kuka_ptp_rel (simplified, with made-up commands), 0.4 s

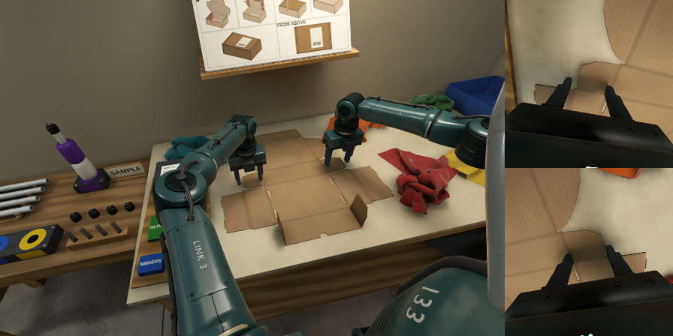R joints 86 16 -96 47 93 -82 31, 617 -154 30, 0 1 -100, 1 -100 -1, 62. L joints 90 17 -104 50 99 -78 33, 613 154 30, 1 -2 -100, 1 -100 2, 62. Torso joints 323. Base. Camera 83 212 600, 71 -9 -70, -20 -98 -7

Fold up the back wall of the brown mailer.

R: PTP_REL {A1 -1.42, A2 3.98, A3 3.52, A4 1.48, A5 7.19, A6 3.95, A7 -4.17}
L: PTP_REL {A1 -2.48, A2 4.53, A3 5.86, A4 1.59, A5 5.09, A6 3.29, A7 -4.61}
